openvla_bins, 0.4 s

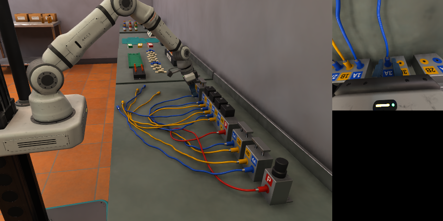R 146 -94 1278, 32 83 46, -16 -43 89, 24. Base. Camera 1377, 1 -90 -44

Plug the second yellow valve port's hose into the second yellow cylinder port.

93 100 128 129 96 112 56 128 128 128
